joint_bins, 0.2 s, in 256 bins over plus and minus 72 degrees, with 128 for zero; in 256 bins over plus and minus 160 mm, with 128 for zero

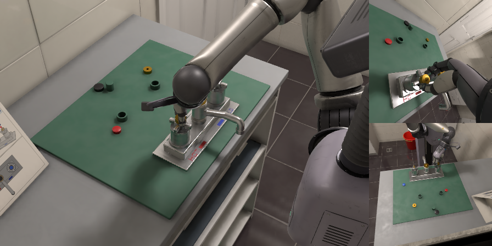R joints 152 25 47 120 -71 -88 133, 411 -113 123, 0 0 -100, 42 -91 0, 21, tips 13 22 105, 22 56 106, 5 55 105, -8 36 46. Torso joints 612. Camera 148 544 815, 26 -66 -71, -93 -37 1

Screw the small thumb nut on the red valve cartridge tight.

131 137 128 137 116 137 110 92 128 125 128 128 132 128 128 132 128 128 128 129 128
